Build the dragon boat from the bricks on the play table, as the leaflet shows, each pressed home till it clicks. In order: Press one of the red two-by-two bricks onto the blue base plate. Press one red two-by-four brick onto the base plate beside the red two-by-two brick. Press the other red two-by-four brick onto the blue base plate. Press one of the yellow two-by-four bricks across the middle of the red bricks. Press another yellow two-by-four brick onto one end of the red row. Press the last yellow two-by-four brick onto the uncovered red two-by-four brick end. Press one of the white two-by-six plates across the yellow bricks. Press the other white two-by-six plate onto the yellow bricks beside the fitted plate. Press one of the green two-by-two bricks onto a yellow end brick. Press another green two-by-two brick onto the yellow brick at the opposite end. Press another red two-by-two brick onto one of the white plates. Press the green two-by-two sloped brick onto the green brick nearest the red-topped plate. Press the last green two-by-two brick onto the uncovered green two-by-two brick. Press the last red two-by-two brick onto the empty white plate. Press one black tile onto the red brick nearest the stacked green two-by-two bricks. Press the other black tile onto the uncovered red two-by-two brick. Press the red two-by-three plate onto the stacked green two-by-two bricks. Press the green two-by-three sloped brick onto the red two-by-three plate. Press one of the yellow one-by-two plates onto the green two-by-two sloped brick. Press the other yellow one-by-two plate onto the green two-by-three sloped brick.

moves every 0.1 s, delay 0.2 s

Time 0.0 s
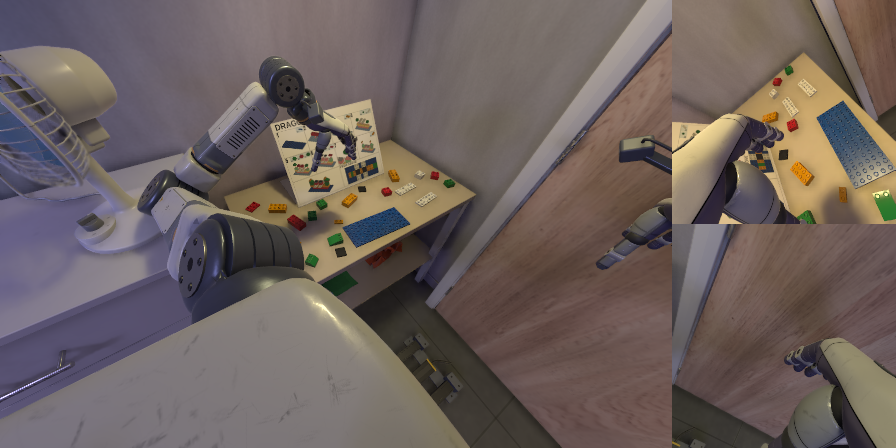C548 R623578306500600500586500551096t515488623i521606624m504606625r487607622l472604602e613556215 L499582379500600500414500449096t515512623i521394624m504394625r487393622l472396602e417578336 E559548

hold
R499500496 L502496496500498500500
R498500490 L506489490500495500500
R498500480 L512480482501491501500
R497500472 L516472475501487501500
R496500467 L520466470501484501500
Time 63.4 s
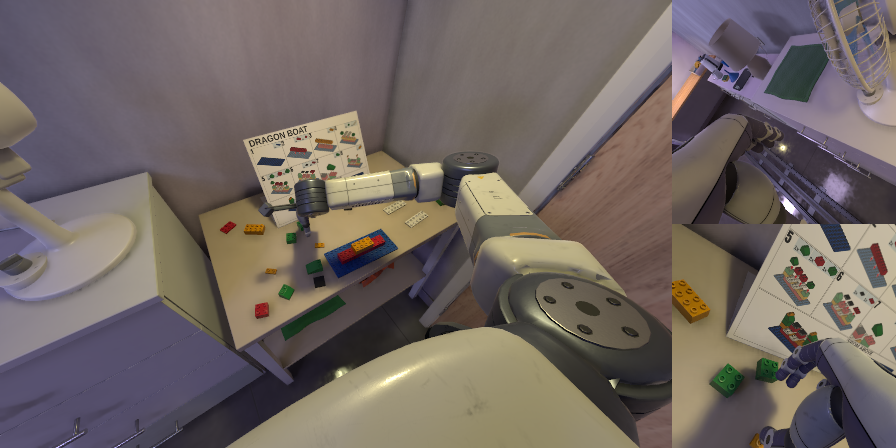C548 R474629365500600500476500597050t515514624i524579625m507579625r490540566l479539559e563570343 L414519259499600494600502504096t515512623i521394624m504394625r487393622l472396602e404481190 E471548

R445508514501509500500e436506495
R446509513501509500500e438506490
R449510512501509501500e440505486
R454509511501508501500
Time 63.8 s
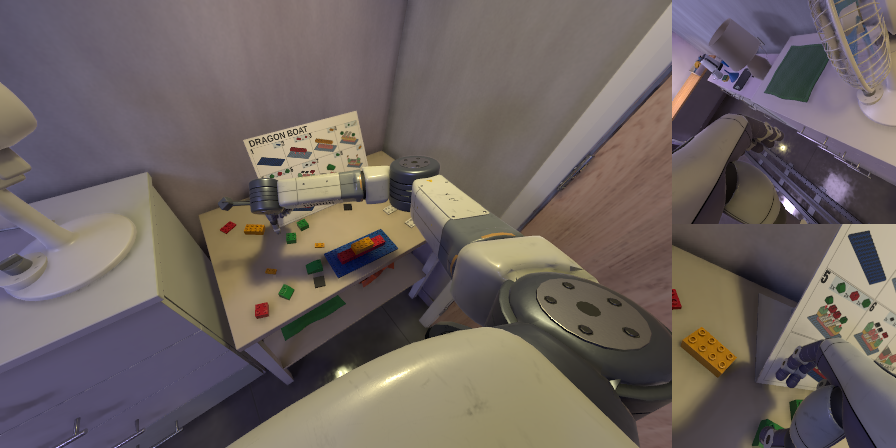C548 R451632370501600500489500599050t515514624i524579625m507579625r490540566l479539559e537573344 L414519259499600494600502504096t515512623i521394624m504394625r487393622l472396602e404481190 E471548

R466509509501506500500
R476508506500504500500
R488505504
hold
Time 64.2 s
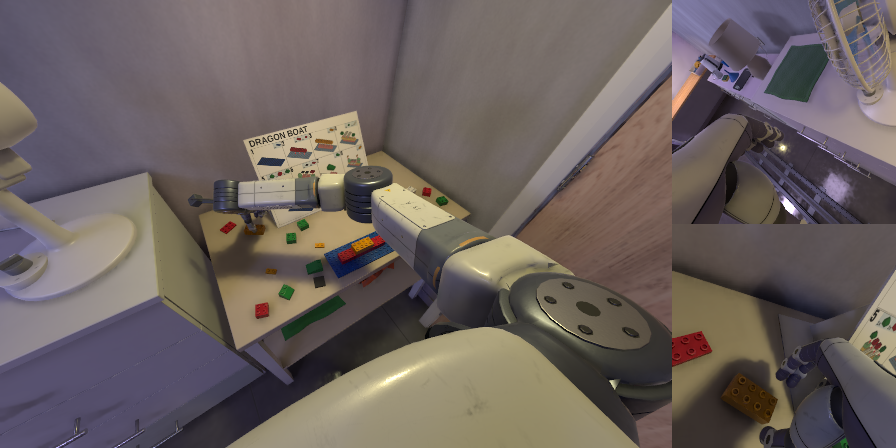C548 R433636374500600500500500600050t515514624i524579625m507579625r490540566l479539559e515575337 L414519259499600494600502504096t515512623i521394624m504394625r487393622l472396602e404481190 E471548

hold
hold
hold
R500511500t500505500i500495500m500495500
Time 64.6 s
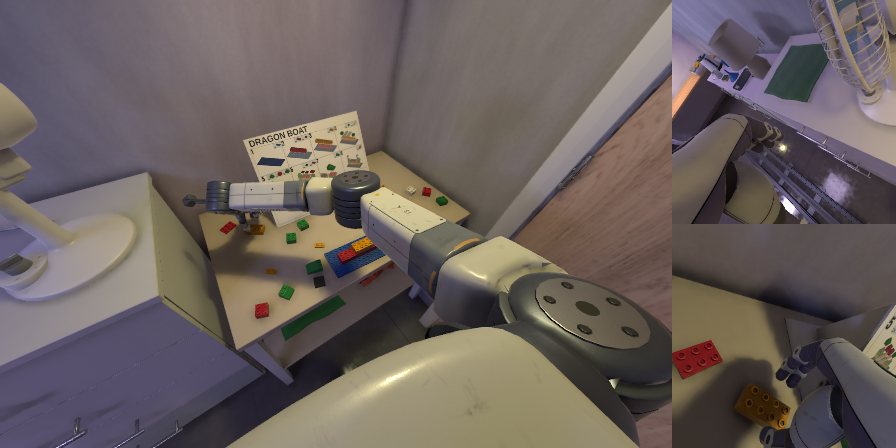C548 R430637375500600500502500600050t515514624i524579625m507579625r490540566l479539559e510575335 L414519259499600494600502504096t515512623i521394624m504394625r487393622l472396602e404481190 E471548

R500520500
R500521500t500505500i500495500m500495500
R500513501t500504500i500495500m500495500
R500506500t500504500i500495500m500495500
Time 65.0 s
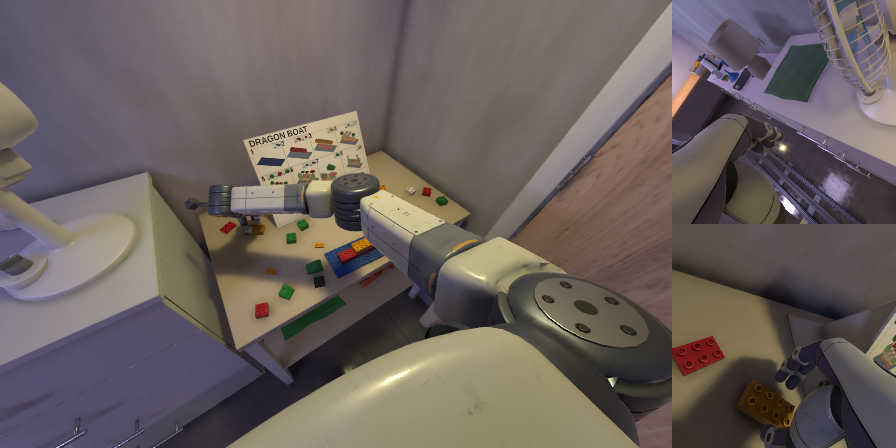C548 R430641375500600500502500600043t515517625i524576625m507576625r490540566l479539559e510577334 L414519259499600494600502504096t515512623i521394624m504394625r487393622l472396602e404481190 E471548

Rt500504500i500495500m500495500
Rt500505500i500495500m500495500
Rt500505500i500495500m500495500
Rt500502500i500495500m500495500
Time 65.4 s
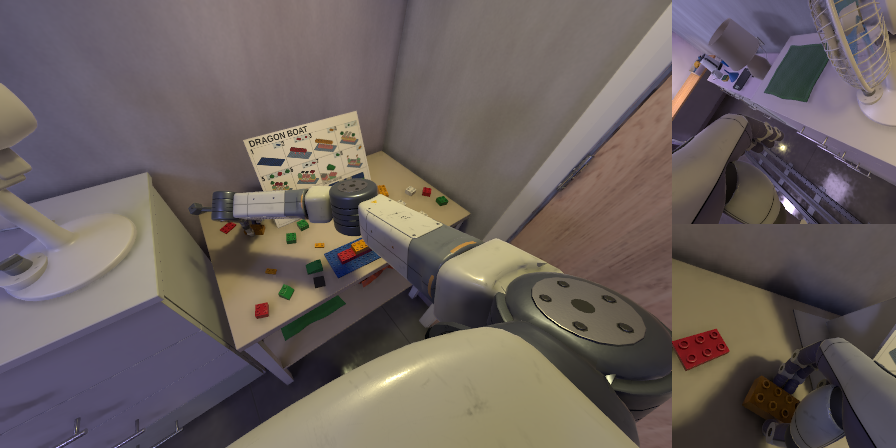C548 R430644375500600500502500600033t515522625i524570625m507570625r490540566l479539559e510579333 L414519259499600494600502504096t515512623i521394624m504394625r487393622l472396602e404481190 E471548

Rt501506499i500497499m499498499
Rt501516496i499494498m499494497r500500498l500501498
Rt503526492i498490497m499490496r500500497l501500497
Rt503527491i498488496m500489495l501501497
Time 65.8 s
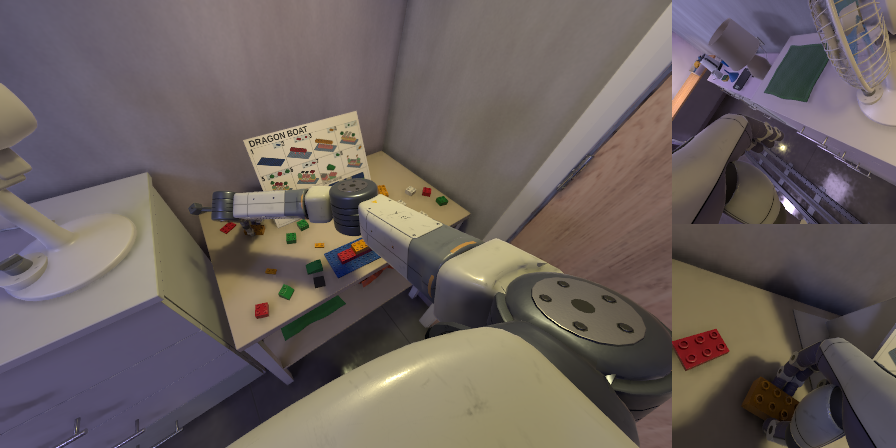C548 R430644375500600500502500600028t515523625i524567626m506567626r490540566l479539559e510579333 L414519259499600494600502504096t515512623i521394624m504394625r487393622l472396602e404481190 E471548

Ri498487496m500487495r500500497l501501497
Rt502525492i499486496r500500497
R501496500l500500498
R504487499r500500497l500500498
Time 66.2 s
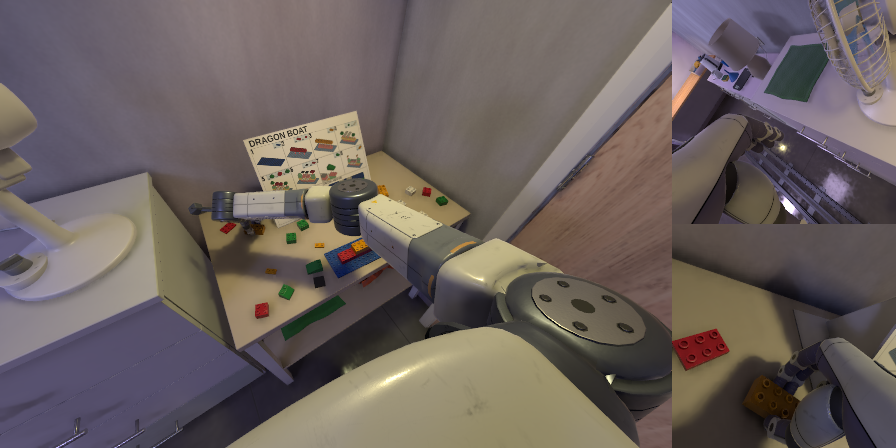C548 R430644375500600500502500600026t515526624i523567625m507567625r490540562l479540555e510579333 L414519259499600494600502504096t515512623i521394624m504394625r487393622l472396602e404481190 E471548

R514481495501498500500
R529481489500494500500r500501497l500501498e540491520
R542486483500492500500e554493521
R549490481500491500500e560493518
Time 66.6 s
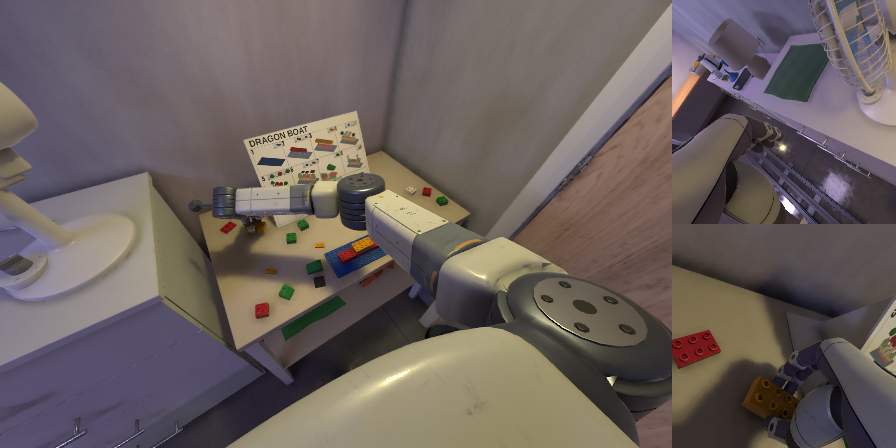C548 R433639374500600501500499600026t515526624i524566625m507567625r490540559l479540553e514577336 L414519259499600494600502504096t515512623i521394624m504394625r487393622l472396602e404481190 E471548

R551493479499490500500r499501498l500501499e561494513
R552494479499489500500
R552495479499489500500
R552497479499490499500
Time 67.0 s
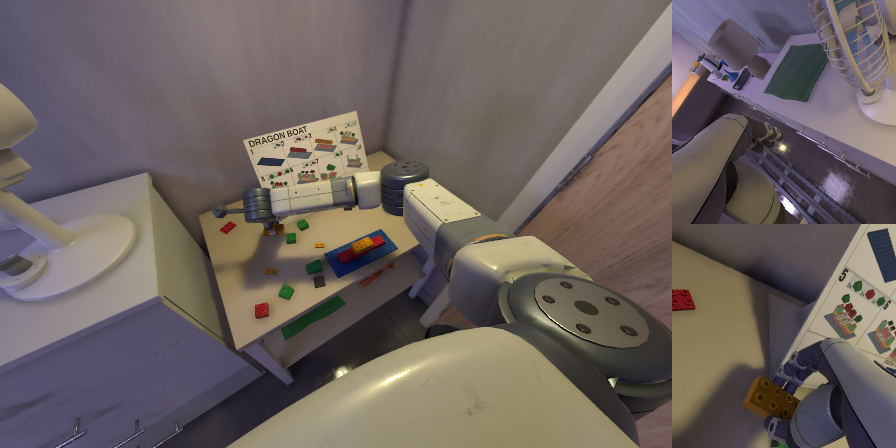C548 R452635366500600501487499599026t515526624i524566625m507567625r490542557l478541551e536575343 L414519259499600494600502504096t515512623i521394624m504394625r487393622l472396602e404481190 E471548

R553498479499490499500e558492496
R552498479500489500500e558490492
R552498479500489500500e559488488
R552500479499490499500
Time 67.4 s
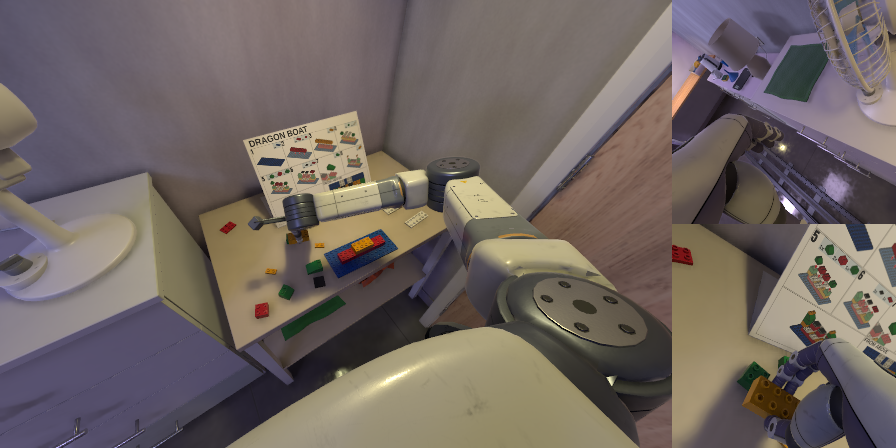C548 R473633358500600500472499596026t515526624i524566625m507567625r490542556l478542551e560572343 L414519259499600494600502504096t515512623i521394624m504394625r487393622l472396602e404481190 E471548

R550500480499491499500
R546501481499491500500
R538502485500492500500
R528504489500494500500
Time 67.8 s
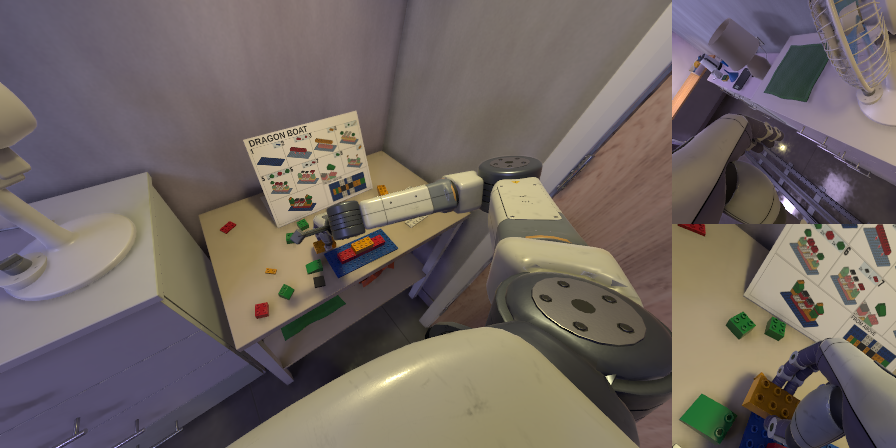C548 R494633350500600500459500591026t515526624i524566625m507567625r490542556l478542551e583568337 L414519259499600494600502504096t515512623i521394624m504394625r487393622l472396602e404481190 E471548

R517504493
R507503497499499500500
hold
R500500501
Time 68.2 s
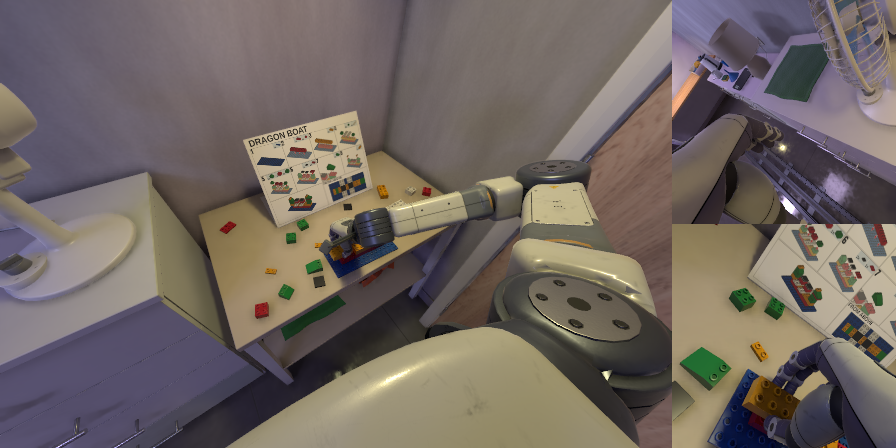C548 R504634346500600501453499588026t515526624i524566625m507567625r490542556l478542551e597565329 L414519259499600494600502504096t515512623i521394624m504394625r487393622l472396602e404481190 E471548

hold
hold
R503503501
R505507502
R506508502
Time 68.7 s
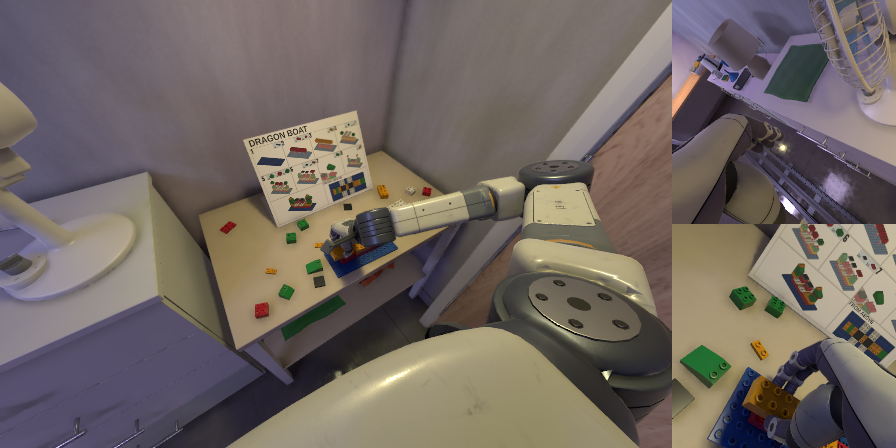C548 R505634346500600500453500588026t515526624i524566625m507567625r490542556l478542551e598565329 L414519259499600494600502504096t515512623i521394624m504394625r487393622l472396602e404481190 E471548

R505506502
R503503501t503526491r500501499
R502501499
R501501500
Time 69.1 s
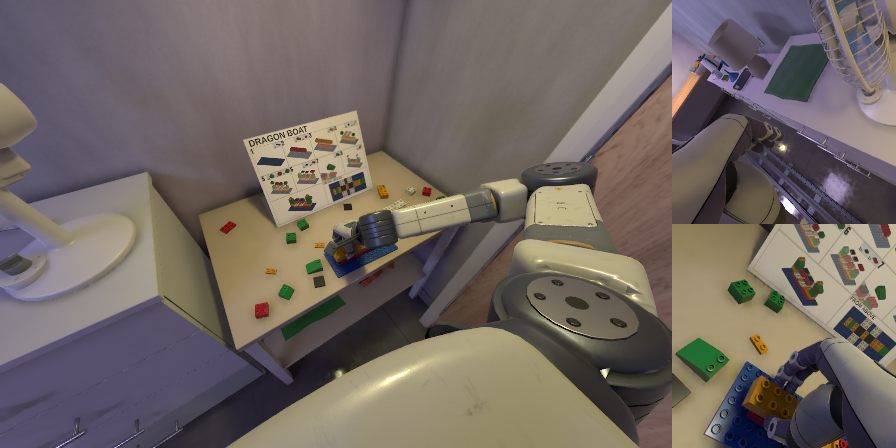C548 R506637346500600500453500588026t515526624i524566625m507567625r490542556l478542551e599565328 L414519259499600494600502504096t515512623i521394624m504394625r487393622l472396602e404481190 E471548

R500501501
R499501502
R499501502
hold
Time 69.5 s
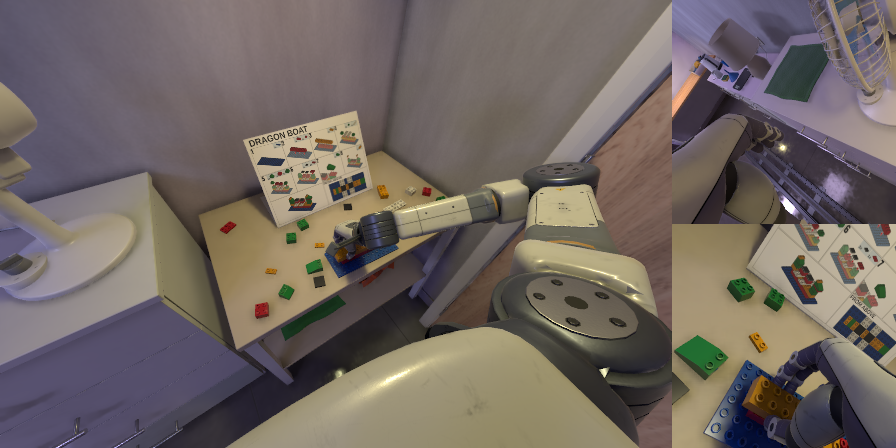C548 R507637347500600500453500588026t515526624i524566625m507567625r490543556l478542551e599565328 L414519259499600494600502504096t515512623i521394624m504394625r487393622l472396602e404481190 E471548

R500502500
R501503499
R501505499
hold
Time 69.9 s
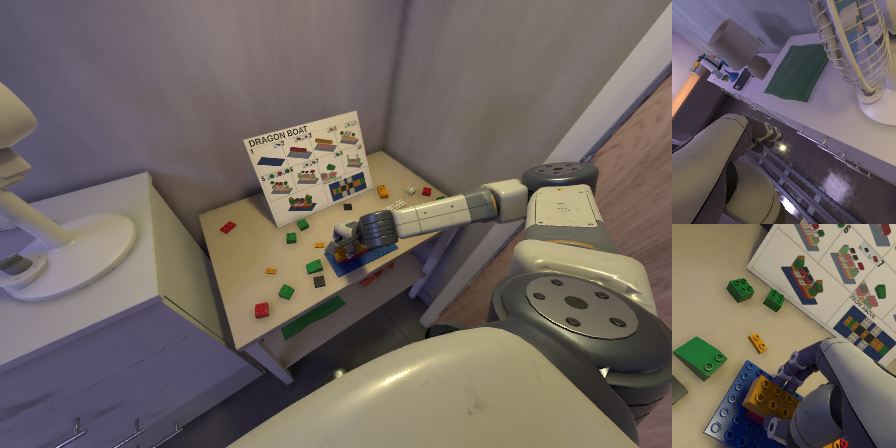C548 R507637347500600500453500588026t515526624i524566625m507567625r490543556l478542551e599565328 L414519259499600494600502504096t515512623i521394624m504394625r487393622l472396602e404481190 E471548

hold
R501506499t504530489i497484495m499485494
R502509499t505538484i497480493m498481492
R502512498i497479493
R503515498t505539483
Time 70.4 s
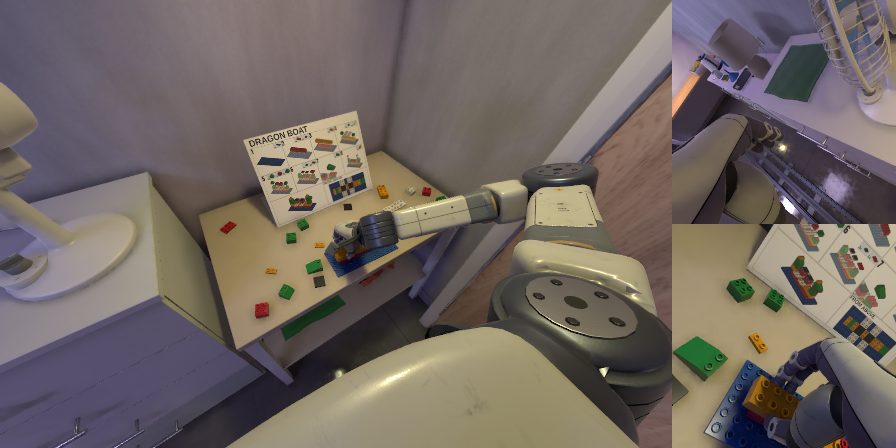C548 R507637347499600500453499588026t515526624i524566625m507567625r490543556l478542551e599566328 L414519259499600494600502504096t515512623i521394624m504394625r487393622l472396602e404481190 E471548

Ri497480493
hold
R503509499
R502506499
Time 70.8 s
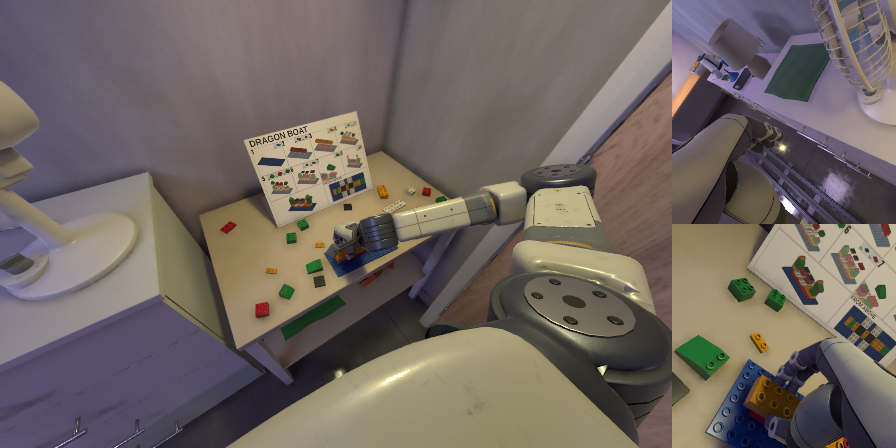C548 R507638347499600501453498588025t515527624i524567625m505567625r490543556l478542551e599566328 L414519259499600494600502504096t515512623i521394624m504394625r487393622l472396602e404481191 E471548

R502506499
R502506499
hold
hold
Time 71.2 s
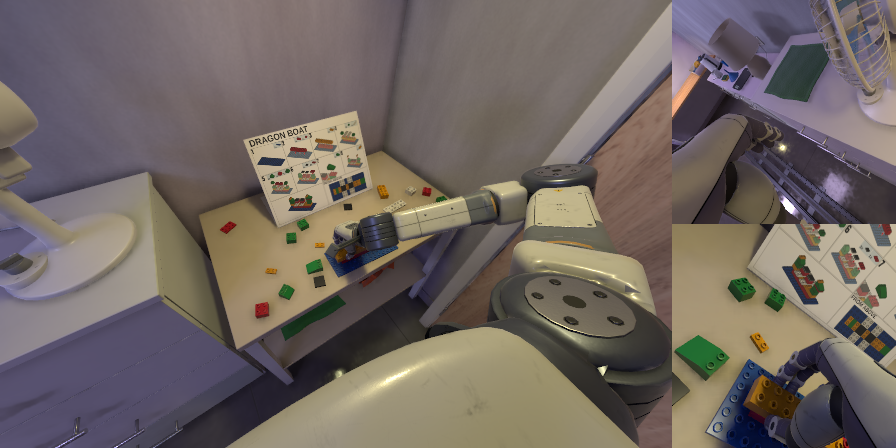C548 R507638347499600501453499588025t515527624i524567625m505567625r490543556l478542551e599566328 L414519259499600494600502504096t515512623i521394624m504394625r487393622l472396602e404481190 E471548

R502504499t503530489i498484495m500485494
R502503499t501511498i499495499m500495499
R502502500t500499500i500501500m500501500
R502501500t500497500i500503500m499503500
R501500500t500496500i500505500m499505500
R500497500t500491500i500509500m500509500r500500503l500498504
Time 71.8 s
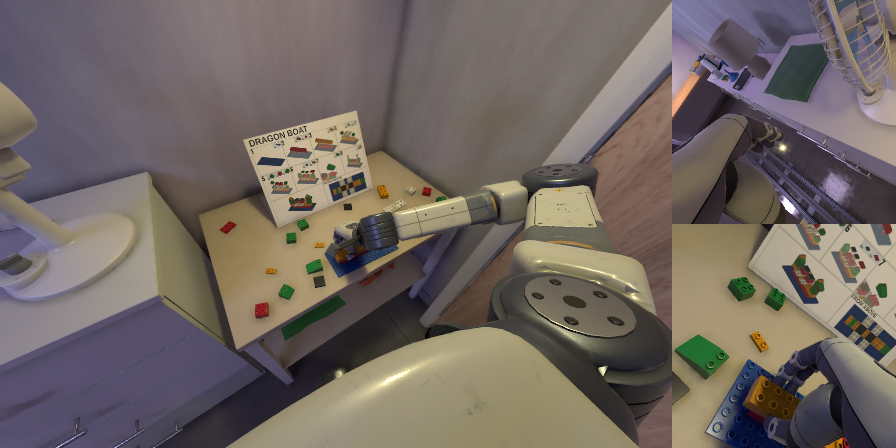C548 R507638347500600500453500588029t515525624i524568625m506568625r490543556l478542551e599566327 L414519259499600494600502504096t515512623i521394624m504394625r487393622l472396602e404481190 E471548

R499488502t500493500i500506500m501507500r500499504l500499503e500493501
R499480505t500497500i500503500m501503500r500498507l501498506e501489501
R497482510r500499504l501499504
R496490514r500501504l500500503
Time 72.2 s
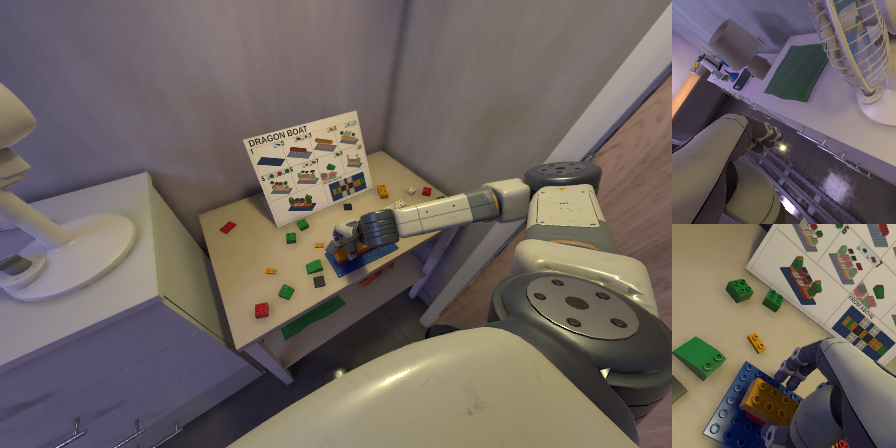C548 R507635347500600500453500588044t515517624i524576625m506577625r490542559l478540554e600565327 L414519259499600494600502504096t515512623i521394624m504394625r487393622l472396602e404481190 E471548

R495498516r500500502l500500502
R496502515r500500502
R497504509
R499507503r500499501l501500501
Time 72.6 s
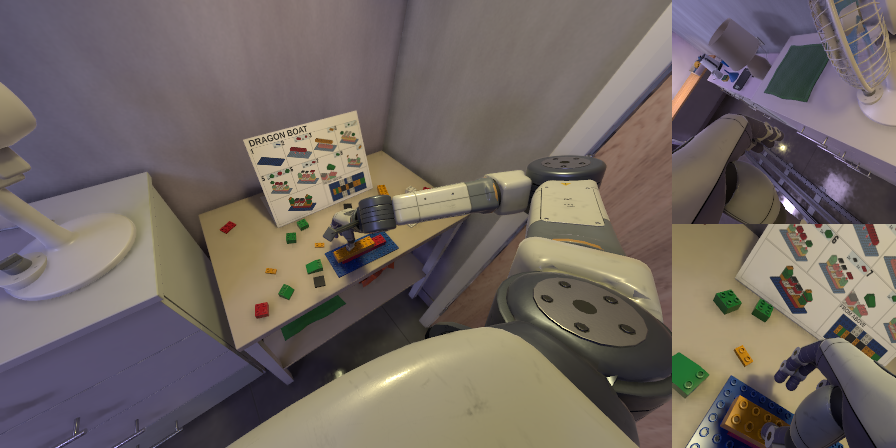C548 R505631352500600500453500588043t515518624i524576625m506576625r490541564l478539558e599562328 L414519259499600494600502504096t515512623i521394624m504394625r487393622l472396602e404481190 E471548

R500512500r500499501
R501516499
R502516499r500500501
R503520498
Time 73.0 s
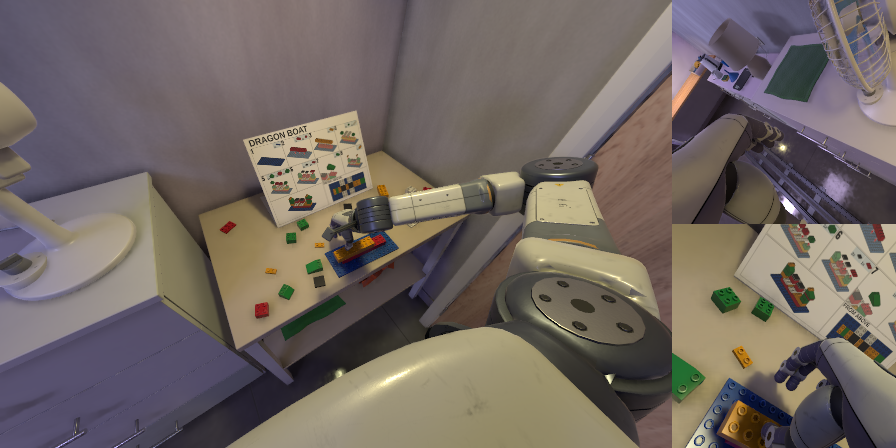C548 R505634354500600500453500588043t514518624i524576625m506576625r490540565l479539559e598564329 L414519259499600494600502504096t515512623i521394624m504394625r487393622l472396602e404481190 E471548

R503520499t502500501
R503517500
R502505502t504498502
R500493503
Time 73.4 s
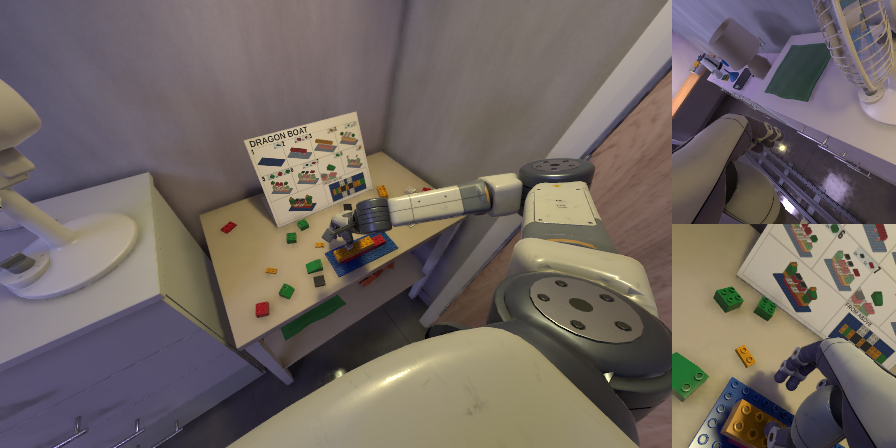C548 R505635355500600500453500588041t512520623i524576625m506576625r490541566l479539559e597564331 L414519260499600494600502504096t515512623i521394624m504394625r487393622l472396602e404481191 E471548

R499490502t504497502
hold
R500497499t499500500
Rt498501499
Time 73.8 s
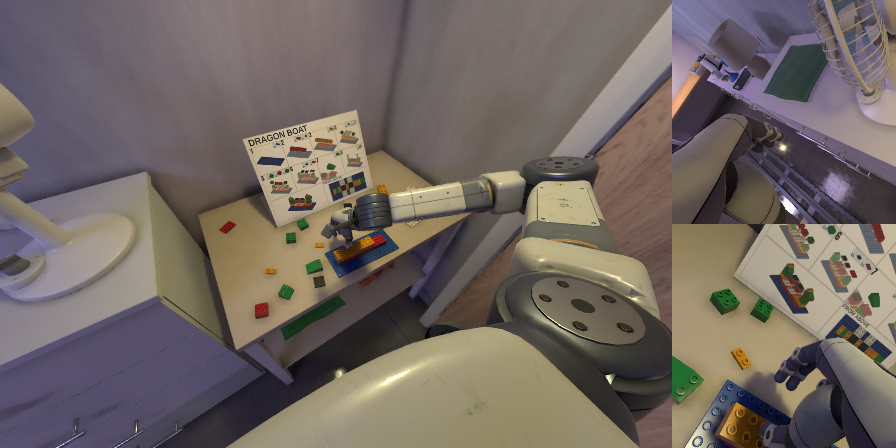C548 R505632354500600499453501588043t517517625i524576625m506576625r490541566l479539559e598563329 L414519259499600493600502504096t515512623i521394624m504394625r487393622l472396602e404481189 E471548

hold
hold
R500497500
R500494500
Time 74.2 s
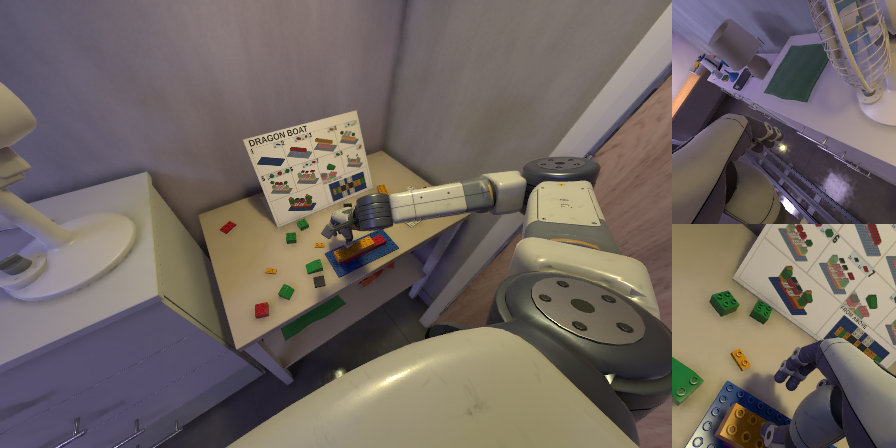C548 R505632354500600500453500588043t515518624i524576625m506576625r490541566l479539559e598563329 L414519259499600494600502504096t515512623i521394624m504394625r487393622l472396602e404481190 E471548

R500493500
R500494500
R500496500
hold
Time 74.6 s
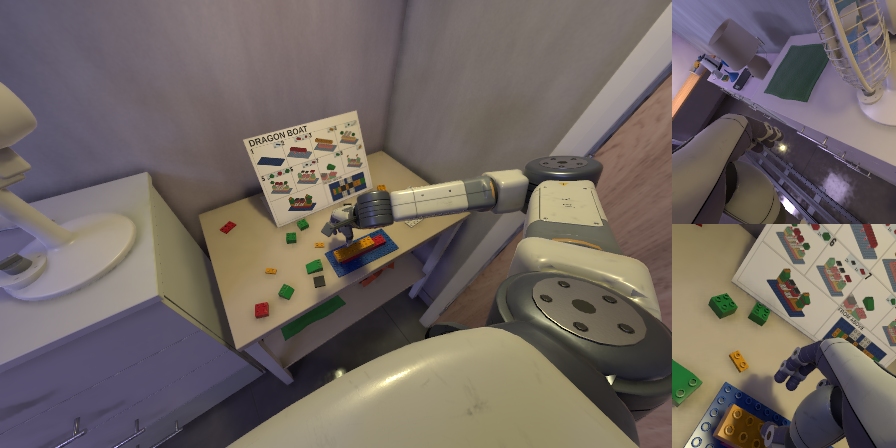C548 R505630354500600500453500588043t515518624i524576625m506576625r490541566l479539559e598563329 L414519259499600494600502504096t515512623i521394624m504394625r487393622l472396602e404481190 E471548

hold
hold
B500502505
B500508519
B500516537
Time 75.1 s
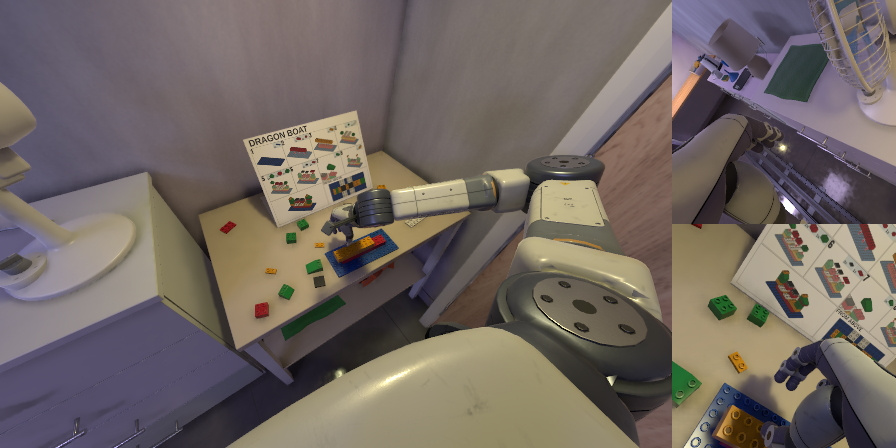C548 R505629354500600500453500588043t515518624i524576625m506576625r490541566l479539559e598562329 L414519259499600494600502504096t515512623i521394624m504394625r487393622l472396602e404481190 E471548

B500522551
B500525556
B501523552
B502517540
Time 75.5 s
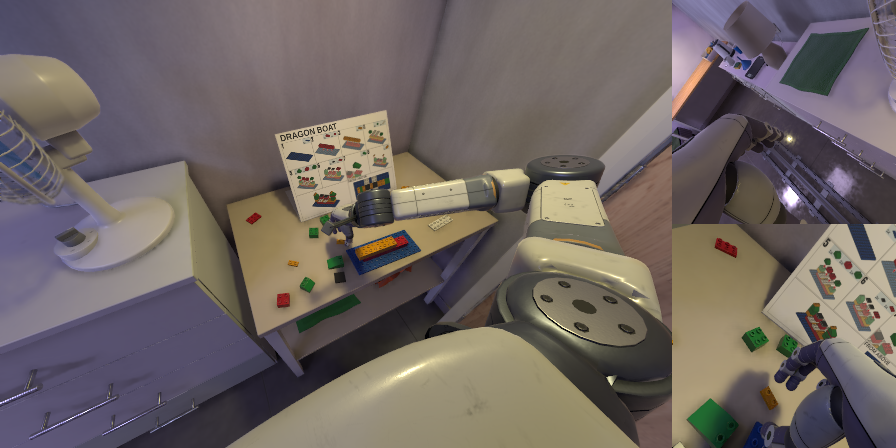C548 R505629354500600500453500588043t515518624i524576625m506576625r490541566l479539559e602562327 L414519259499600494600502504096t515512623i521394624m504394625r487393622l472396602e405481192 E471548

B501508520
hold
hold
hold
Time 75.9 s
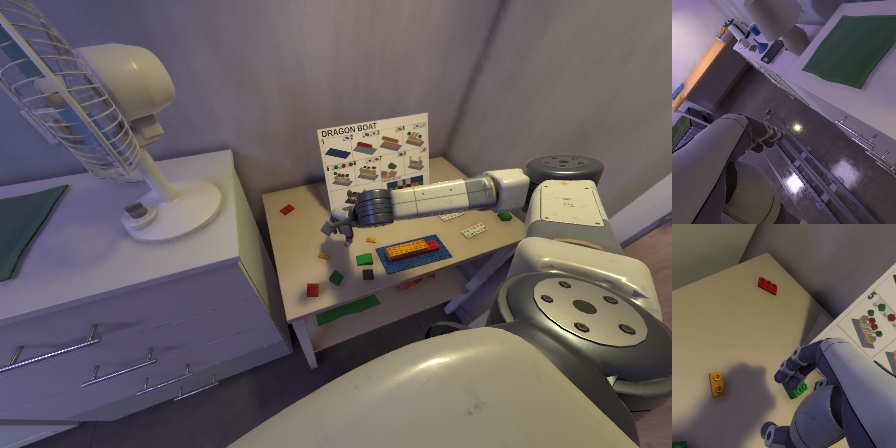C548 R505629354500600500453500588043t515518624i524576625m506576625r490541566l479539559e599563329 L414519259499600494600501504096t515512623i521394624m504394625r487393622l472396602e405481190 E471548

hold
hold
hold
hold
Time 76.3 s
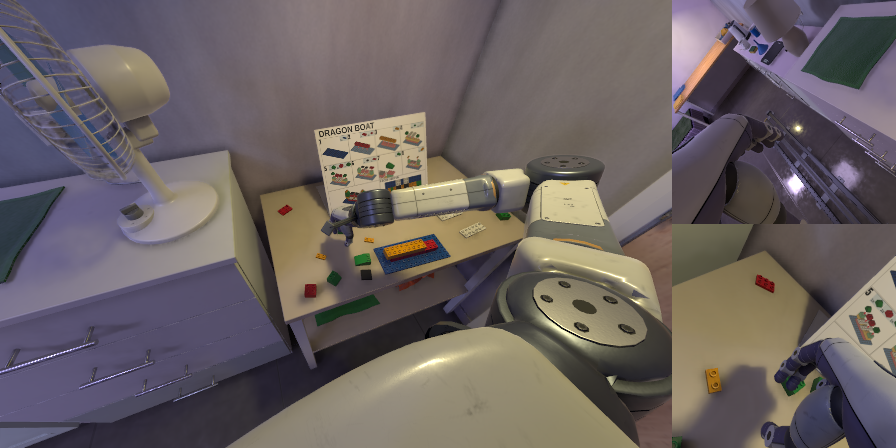C548 R505629354500600500453500588043t515518624i524576625m506576625r490541566l479539559e598562329 L414519259499600494600502504096t515512623i521394624m504394625r487393622l472396602e404481190 E471548

R506500504500504500500t500496500i500504500m500504500
R513501508500508500500
R521501513500513500500m500503500
R526501517500516500500
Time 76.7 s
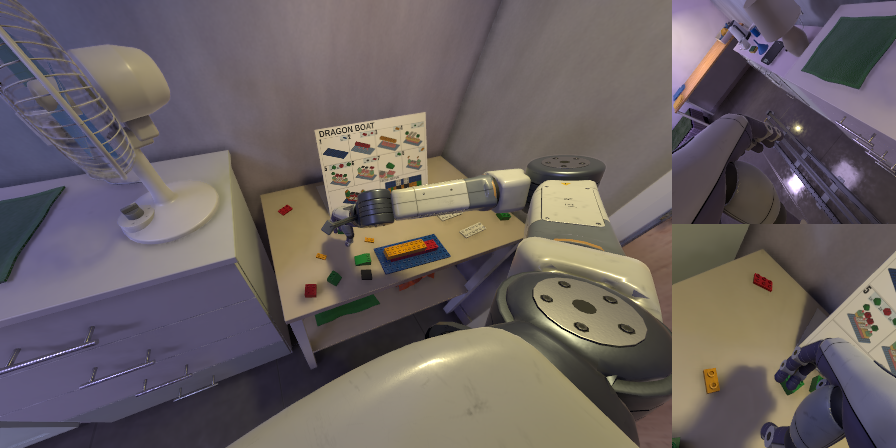C548 R506629355500600500456500590046t515517624i524578625m506578625r490541566l479539559e598562329 L414519259499600494600502504096t515512623i521394624m504394625r487393622l472396602e404481190 E471548

R530501520500519500500
R533502521500521500500
R533502521500521500500
R532502521500521500500
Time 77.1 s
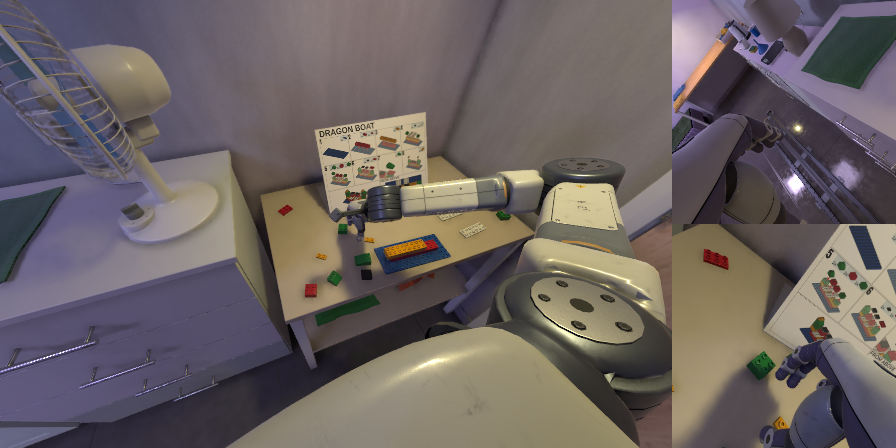C548 R517630362500600500478500598050t515515624i524580625m506579625r490541566l479539559e603562325 L414519259499600494600502504096t515512623i521394624m504394625r487393622l472396602e404481190 E471548

R533502521500521499500
R533502520500521499500
R533502521500521500500
R532502521500520500500
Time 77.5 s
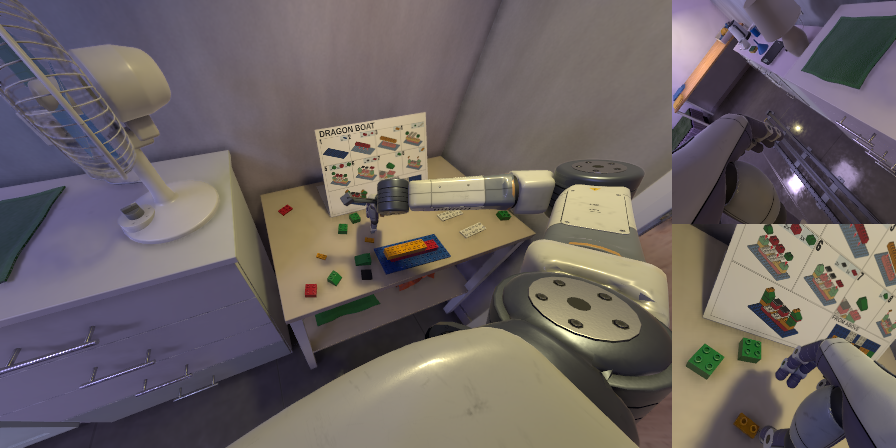C548 R530631371500600500508500600050t515515624i524580625m506579625r490541566l479539559e606561322 L414519259499600494600502504096t515512623i521394624m504394625r487393622l472396602e404481190 E471548

R532502521500520500500e500496500
R532502520500521499500
R533502521500521499500
R533502521500521500500
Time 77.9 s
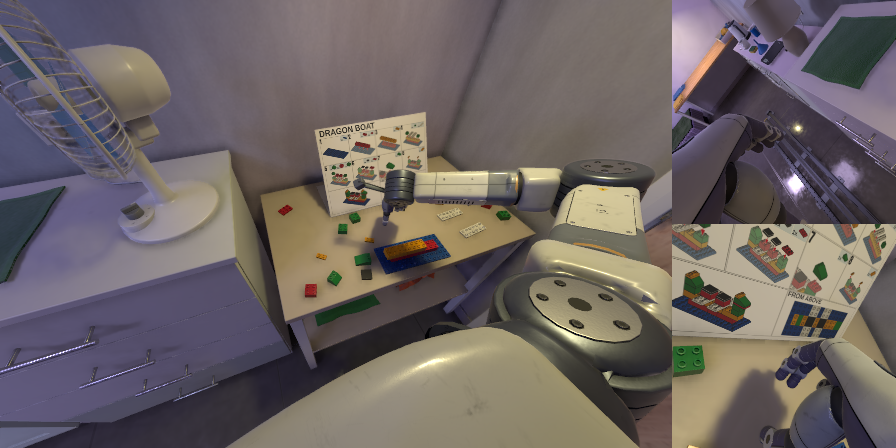C548 R543631379499600500536501593050t515515624i524580625m506579625r490541566l479539559e607560321 L414519259499600494600502504096t515512623i521394624m504394625r487393622l472396602e404481190 E471548

R533502521500521500500
R533502521500521500500
R532502521500521499500
R532502521501521499500
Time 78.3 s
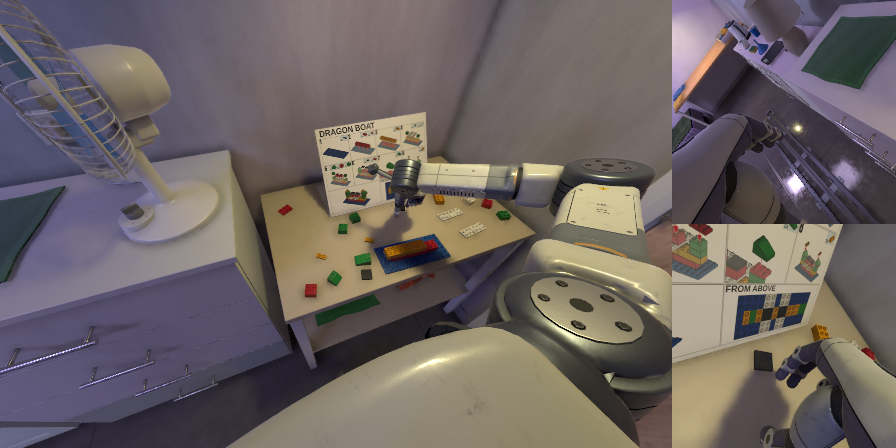C548 R557632388499600499562501579050t515515624i524580625m506579625r490541566l479539559e607559321 L414519259499600494600502504096t515512623i521394624m504394625r487393622l472396602e404481190 E471548

R532503520501520500500
R533502521500520500500
R533502521500521500500
R532503521500521499500e488502510
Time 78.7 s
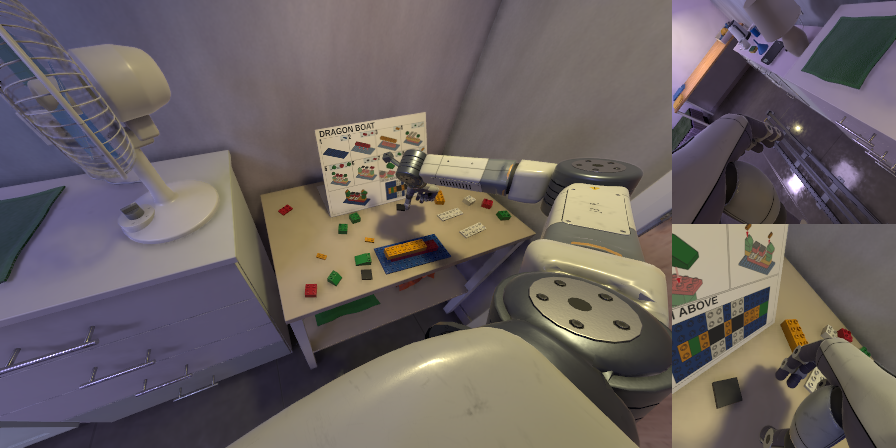C548 R570633396499600500582501558050t515515624i524580625m506579625r490541566l479539559e605560323 L414519259499600494600502504096t515512623i521394624m504394625r487393622l472396602e404481190 E471548

R532503521500521499500e486502511
R533502521500521499500e484503512
R533503521500521500500
R532504521500520500500
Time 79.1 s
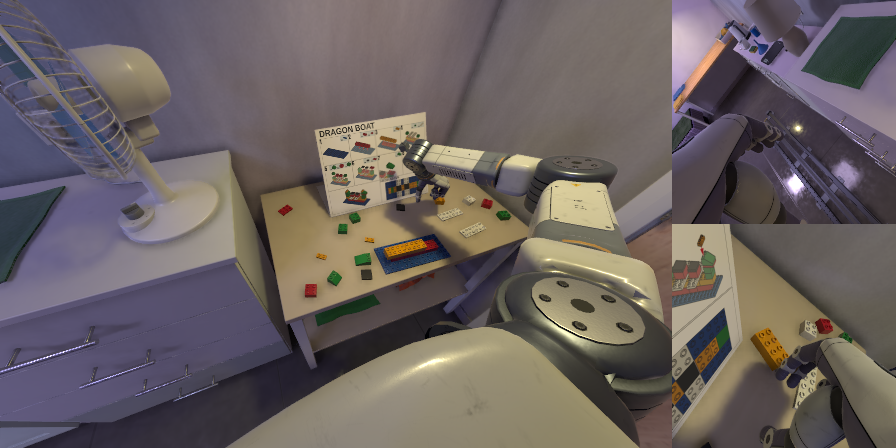C548 R584634405500600500595500531050t515515624i524580625m506579625r490541566l479539559e601562327 L414519259499600494600502504096t515512623i521394624m504394625r487393622l472396602e404481190 E471548

R529504519500518500500
R527504517501517499500
R522504513501514499500
R515504509500510499500
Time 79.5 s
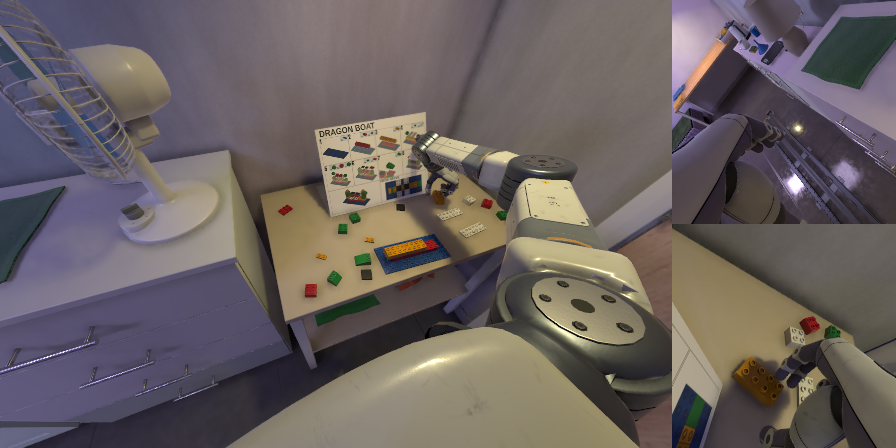C548 R596636413499600499600501504050t515515624i524580625m506579625r490541566l479539559e592565333 L414519259499600494600502504096t515512623i521394624m504394625r487393622l472396602e404481190 E471548

R509502505
hold
hold
R500500500
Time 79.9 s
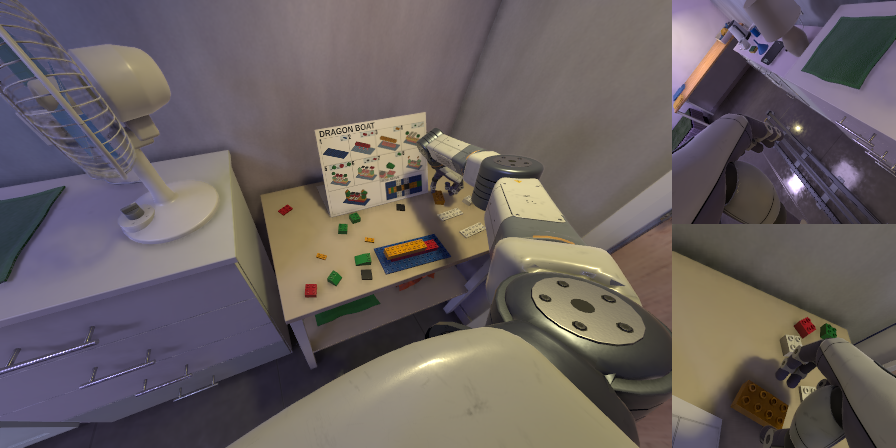C548 R601637416500600499600500492050t515515624i524580625m506579625r490541566l479539559e582568337 L414519259499600494600502504096t515512623i521394624m504394625r487393622l472396602e404481190 E471548

hold
R500505500t500506500i500495500m500495500
R500514500
R499518500i500495500m500495500
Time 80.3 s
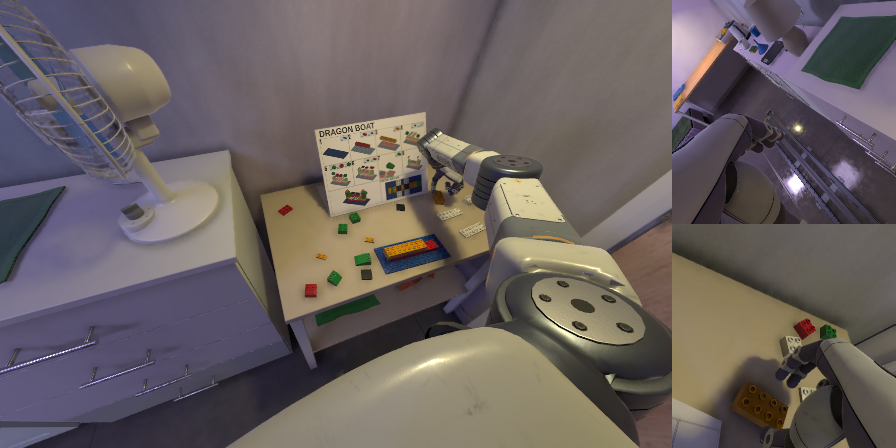C548 R602637416500600500600500492050t515515624i524579625m506579625r490541566l479539559e582568338 L414519259499600494600502504096t515512623i521394624m504394625r487393622l472396602e404481190 E471548

R499516501t500504500i500495500m500495500
R500509500t500503500i500495500m500495500
R500504500t500503500i500495500m500495500
Rt500504500i500494500m500495500
